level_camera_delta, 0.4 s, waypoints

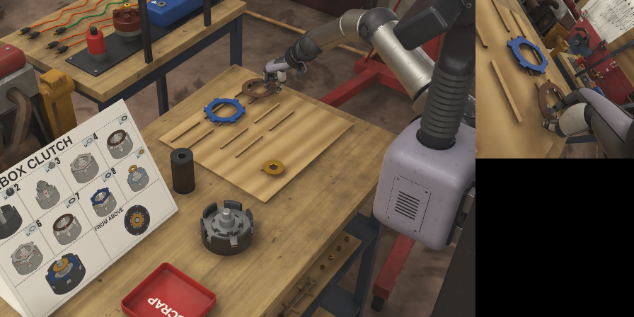R 102 1061 1473, -4 100 2, -92 -4 38, 4, tips 13 28 105, 13 51 105, 6 37 55, -8 34 49. Base. Camera 1938, 0 67 74, 100 0 0

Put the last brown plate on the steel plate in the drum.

R500497499500500500496t502513496i502487495m500500499r500501498 B500500500
